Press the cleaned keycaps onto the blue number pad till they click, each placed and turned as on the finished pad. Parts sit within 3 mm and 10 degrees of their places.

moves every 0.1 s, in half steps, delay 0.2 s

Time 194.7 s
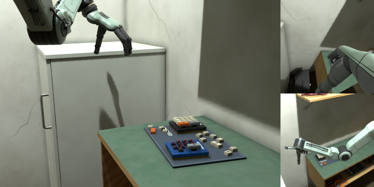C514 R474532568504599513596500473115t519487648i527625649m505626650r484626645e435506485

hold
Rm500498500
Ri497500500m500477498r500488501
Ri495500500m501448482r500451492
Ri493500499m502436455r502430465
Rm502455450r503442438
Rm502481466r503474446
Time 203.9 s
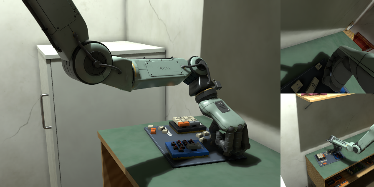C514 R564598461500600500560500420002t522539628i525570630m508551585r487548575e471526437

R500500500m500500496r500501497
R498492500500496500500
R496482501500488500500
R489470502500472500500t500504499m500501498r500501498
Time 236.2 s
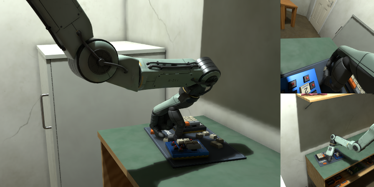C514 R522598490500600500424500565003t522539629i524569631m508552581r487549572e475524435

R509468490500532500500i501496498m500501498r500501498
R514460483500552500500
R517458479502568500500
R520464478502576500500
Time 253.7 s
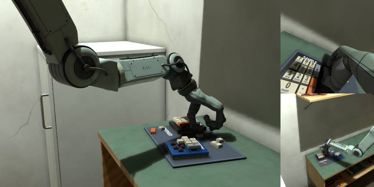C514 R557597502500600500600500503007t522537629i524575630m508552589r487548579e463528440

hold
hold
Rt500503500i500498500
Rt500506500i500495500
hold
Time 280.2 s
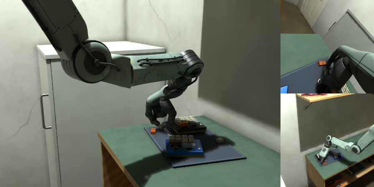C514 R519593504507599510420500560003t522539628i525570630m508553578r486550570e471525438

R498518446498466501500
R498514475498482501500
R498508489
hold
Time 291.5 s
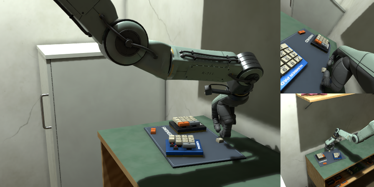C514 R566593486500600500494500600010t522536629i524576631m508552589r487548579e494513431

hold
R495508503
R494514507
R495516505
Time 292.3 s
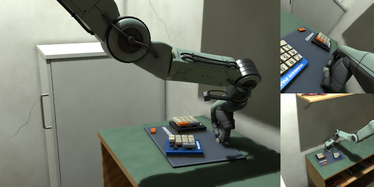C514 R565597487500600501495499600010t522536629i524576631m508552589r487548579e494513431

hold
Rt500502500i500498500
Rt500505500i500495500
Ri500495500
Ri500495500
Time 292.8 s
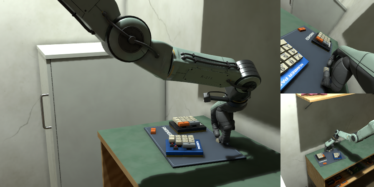C514 R565598487500600501495499600008t522537629i524575631m508552589r487548579e494512431

Ri501495500
Rt500498500i500497500
Rt501500498i501498498
Rt501503498i501497498m500500497r500500497
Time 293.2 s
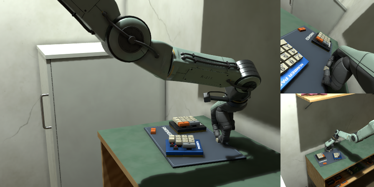C514 R565597487500600501495499600003t522539629i524570632m508552589r487548579e494512431

Rm500500496
Rt500505499i500496499r500500496
Rm500500496r500500497
Rm500500496r500500497
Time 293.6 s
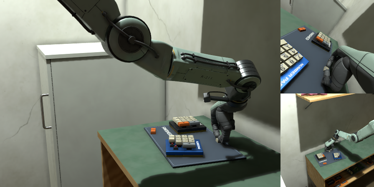C514 R565598487500600501495499600003t522539628i525569631m508552586r487549577e494512431

Ri501496498m500500496r500500497
R498500500m500500496r500501497
R495490497
R485476492500502500500m500501498r500501498
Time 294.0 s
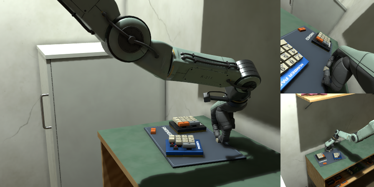C514 R565597487500600501495499600003t522539629i524570631m508552581r487549573e494513431

R474468488500504500500
R463468483500506500500m500501499r500501498
R459468480500506500500
R454470477500506502500
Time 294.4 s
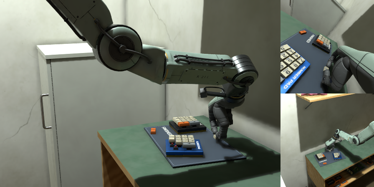C514 R561592485501600501497499600003t522539629i524570631m508553578r487550570e484521428

R445470473500508502500
R437472469500510502500
R426482464500512502500
R413498457500512502500
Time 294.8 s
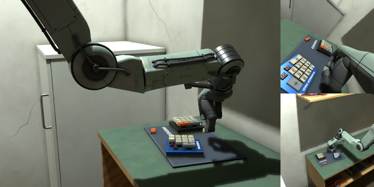C514 R548584478501600501504499600003t522539629i524570631m508553578r487551569e469529423

R412510457500512502500
R423514461500512502500
R445516473500508502500
R470514487500504500500
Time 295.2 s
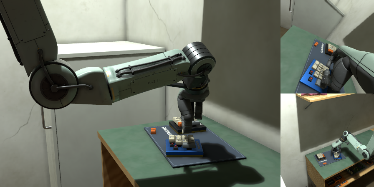C514 R531585471501600501512499599003t522539629i524570631m508553578r487551569e448536416

R489508495
R496504499498500501500
hold
R500500500
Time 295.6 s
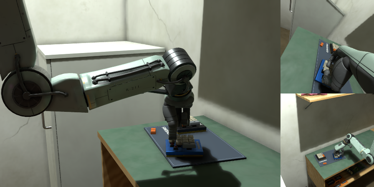C514 R525587468500600500515500599003t522539629i524570631m508553578r487551569e443537414

hold
hold
R502504500500502500500
R500508502500504500500
R500510502
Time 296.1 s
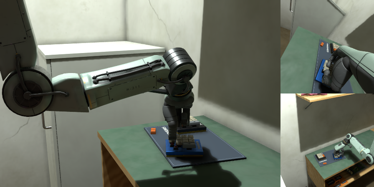C514 R525588468500600500516500599003t522539629i524570631m508553578r487551569e443537414

R500510500
R500508500
hold
R502502500
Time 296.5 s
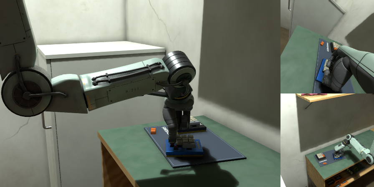C514 R525590468500600500517500599003t522539629i524570631m508553578r487551569e443537414

hold
R500500500
Rt501504498
Rt501502499i500498499
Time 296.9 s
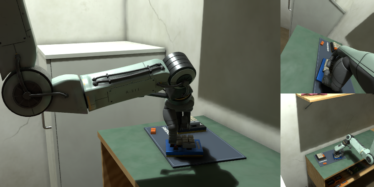C514 R525590468500600500517500599003t522539629i525569631m508553578r487551569e443537414

Rt500499500i500501500
hold
hold
Rt500498500i500502500m500500501r500500501
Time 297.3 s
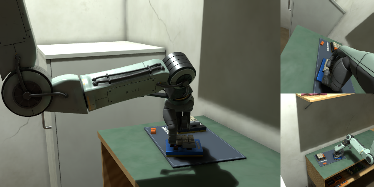C514 R525590468500600500517500599004t522539629i525570631m508553578r487551569e443537414

Rt500497500i500503500
Rt500496500i499505500
Rt500498500
hold
hold
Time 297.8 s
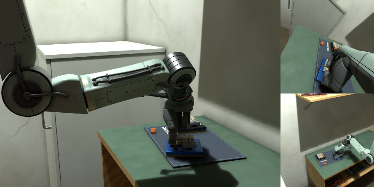C514 R525590468500600500517500599010t522535629i524574631m508553579r487551570e443537414

hold
R500498500
R499496504500496500500
R498494510500492500500t500501500i500501500m500499503r500499503
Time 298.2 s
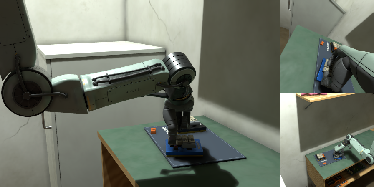C514 R525590468500600500517500599010t522535629i524575631m508553579r487551570e443537414

R492492525500476500500m500499506r500498506
R487490546500456500500m500500507r500499506
R483494566500438500500t500501500m500500506r500499506
R478498577500428500500m500500504
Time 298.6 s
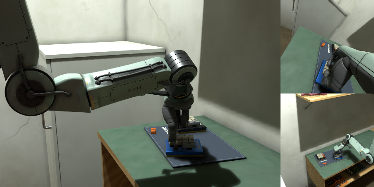C514 R524588474500600500497500600009t522536629i524576631m508552585r487549575e448536417

R477500583500422502500m500500503
R477500583500420502500r500500501
R477502579501424502500r500500501
R477508573501432502500
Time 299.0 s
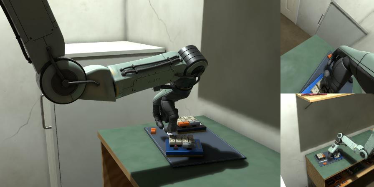C514 R519588491501600499443501582009t522536629i524576631m508552589r487548579e464530429

R481512565502438500500
R483512556500448500500
R487514548500456500500
R489514537500464500500
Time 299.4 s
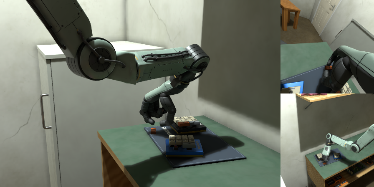C514 R515591506500600500411500546009t522536629i524576631m508553589r487548580e476520446

R493512523500478500500
R497508512502488500500
R499504504
hold
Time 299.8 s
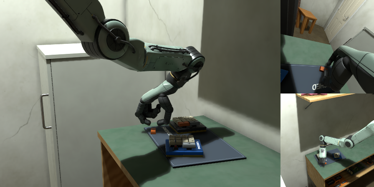C514 R513593512500600500404500527009t522536629i524576631m508553589r487548580e481512455

hold
hold
R497506497
R493514494
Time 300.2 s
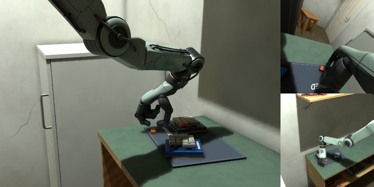C514 R513594512500600500404500527009t522536629i524576631m508553589r487548580e481512455

R493516494
R497514497
R500510500
R500506500
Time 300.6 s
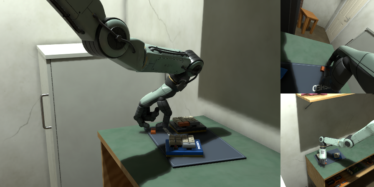C514 R512596511500600500404500527009t522536629i524576631m508553589r487548580e481513454

R500504500
hold
hold
Rt500501500i500498500
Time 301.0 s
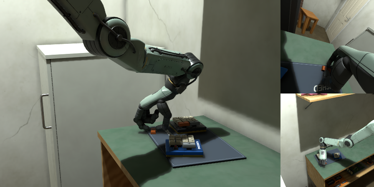C514 R512598511500600500404500527009t522536629i524576631m508553589r487548580e481512455

Rt500504500i500494500
hold
Ri501494500
Rt500502500i501494500
Rt500499499i500498499
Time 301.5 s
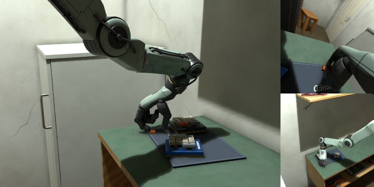C514 R512598511500600500404500527003t522540629i524571631m508553589r487548580e481512455

Rt501501498i501497497m500500496r500500497
Rr500500496
Rt501505498i501495498m500500496
Rm500500496r500500497
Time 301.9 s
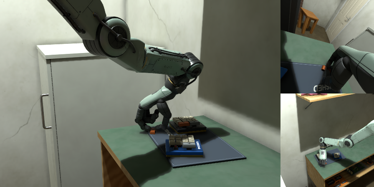C514 R512598511500600500404500527004t522538629i525569630m508553586r487548577e481512455

Rm500500496r500500497
Rm500500496r500500497
Rm500500496r500501497
R500498500
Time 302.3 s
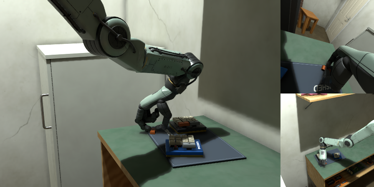C514 R512598511500600500404500527003t522539629i525569631m508553582r487548574e481512455

R501490494500506500500m500501498r500501498
R505482487500512500500
R508476473500522500500r500501498
R513472460500532500500
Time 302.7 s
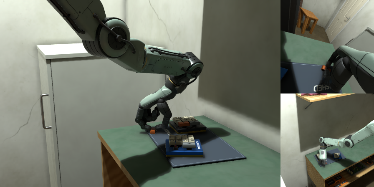C514 R512596510500600500405500532004t522539629i525569631m508554578r487550571e479515452

R513470454500538500500
R517470444500548500500
R521472435500556500500
R523476427500562502500
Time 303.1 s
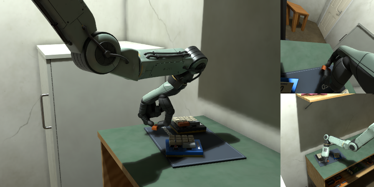C514 R515589500501600501419500558004t522539629i525569631m508554578r487550569e472525439

R527486418500570502500
R529496410500578500500
R530500408500580500500
R529504412498576500500
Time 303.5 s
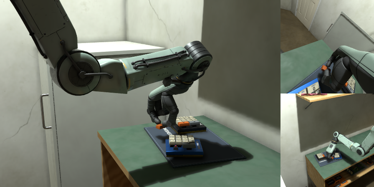C514 R521585482500600501459499591004t522539629i525569631m508554578r487550569e459533423

R526508424498566500500
R520510439498552500500
R513508464499532498500
R508506483499516498500
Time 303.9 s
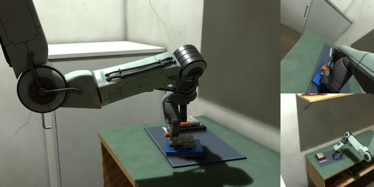C514 R526586465499600501508499600004t522539629i525569631m508554578r487550569e446537415

hold
hold
R500500500
hold
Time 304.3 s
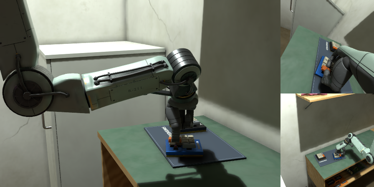C514 R527587463500600500515500599004t522539629i525569631m508554578r487550569e444537414

R500502500
R502504500500498500500
R504506499
R502508499
R500510500
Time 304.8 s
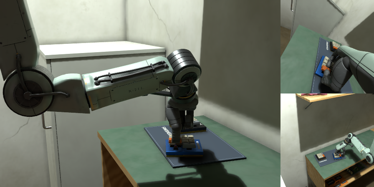C514 R527588463500600500514500599004t522539629i525569631m508554578r487550569e444537414

R500508502
R500506502
hold
hold
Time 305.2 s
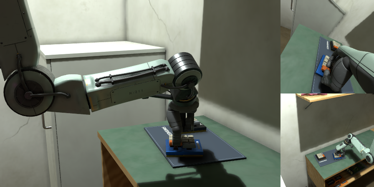C514 R527590463500600500514500599004t522539629i525569631m508554578r487550569e444537414

hold
Rt500504499i500496498
Rt500502499i500498499
Rt500500499i500501500
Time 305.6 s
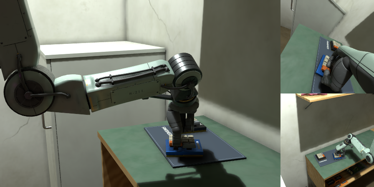C514 R527590463500600500514500599004t522538629i524569631m508554578r487550569e444537414

Rt500499500
hold
Rt500498500i500502500
Rt500497500i500503500
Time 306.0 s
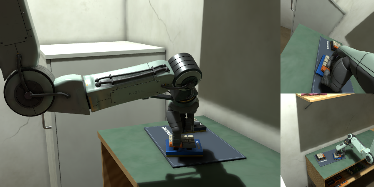C514 R527590463500600500514500599005t522538629i524570631m508554578r487550569e444537414

Ri499504500
Rt500499500i500503500
hold
R502498500t500501500
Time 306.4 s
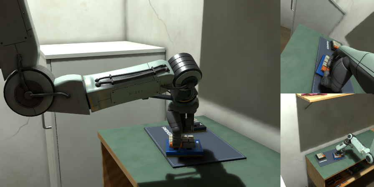C514 R527590463500600500514500599009t522535629i524573631m508554578r487550569e444537414

R505486503502498500500
R509472506506496499500i499502500m500499504r500499503
R523462516515494499500t500501500m500499507r500499506
R541458528523488497500m500500507r500498507
